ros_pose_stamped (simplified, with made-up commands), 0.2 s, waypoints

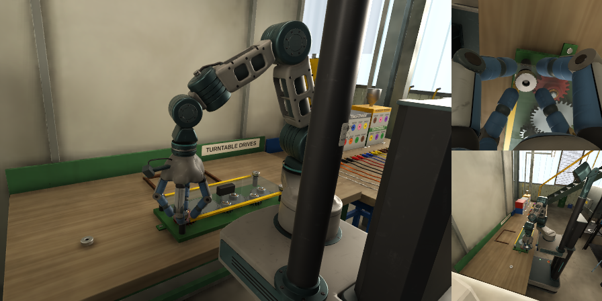R 280 218 76, 1 1 -100, 82 -57 0, 40, tips 0 -29 156, 29 0 156, 0 29 156, -29 0 156. Base. Camera -290 505 443, 77 -56 -30, -57 -82 6
pose: {position: {x: 0.2800, y: 0.2176, z: 0.0765}, orientation: {x: -0.886, y: -0.463, z: -0.004, w: 0.003}}
gripper: {position: 0.0396}
thumb: {thumb_x: 0.0000, thumb_y: -0.0292, thumb_z: 0.1560}
index: {index_x: 0.0292, index_y: 0.0000, index_z: 0.1558}
middle: {middle_x: 0.0000, middle_y: 0.0294, middle_z: 0.1562}
ring: {ring_x: -0.0289, ring_y: 0.0000, ring_z: 0.1559}
base: {forward: 0.0000, left: 0.0000, turn_left: 0.000}

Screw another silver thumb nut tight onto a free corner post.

pose: {position: {x: 0.2790, y: 0.2181, z: 0.0773}, orientation: {x: -0.591, y: -0.807, z: -0.002, w: 0.000}}
gripper: {position: 0.0447}
thumb: {thumb_x: 0.0000, thumb_y: -0.0320, thumb_z: 0.1574}
index: {index_x: 0.0315, index_y: 0.0000, index_z: 0.1574}
middle: {middle_x: 0.0000, middle_y: 0.0313, middle_z: 0.1576}
ring: {ring_x: -0.0327, ring_y: 0.0000, ring_z: 0.1572}
base: {forward: 0.0001, left: 0.0000, turn_left: -0.001}
